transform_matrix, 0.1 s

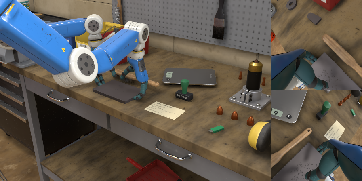R 599 -102 45, -13 64 -76, 12 -75 -65, 80, tips 15 4 124, 21 98 124, 4 99 124. L 583 15 44, 7 -65 -76, 11 -75 65, 78, tips 15 -4 125, 20 -97 124, 4 -98 124. Base. Camera -92 -981 550, 57 70 -43, 76 -64 -3
right matrix: 0.983 0.123 -0.133 0.599 0.180 -0.747 0.640 -0.102 -0.021 -0.654 -0.757 0.045; gripper: 0.080; thumb: 0.015 0.004 0.124; index: 0.021 0.098 0.124; middle: 0.004 0.099 0.124
left matrix: 0.992 0.112 0.065 0.583 0.127 -0.748 -0.651 0.015 -0.025 0.654 -0.756 0.044; gripper: 0.078; thumb: 0.015 -0.004 0.125; index: 0.020 -0.097 0.124; middle: 0.004 -0.098 0.124
base: 0.000 0.000 0.000

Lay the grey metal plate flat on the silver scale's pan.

right matrix: 0.981 0.119 -0.152 0.595 0.191 -0.721 0.666 -0.081 -0.030 -0.683 -0.730 0.040; gripper: 0.068; index: 0.021 0.088 0.126; middle: 0.004 0.087 0.125
left matrix: 0.993 0.105 0.059 0.585 0.117 -0.722 -0.682 -0.007 -0.029 0.684 -0.729 0.041; gripper: 0.066; index: 0.021 -0.089 0.125; middle: 0.004 -0.088 0.126
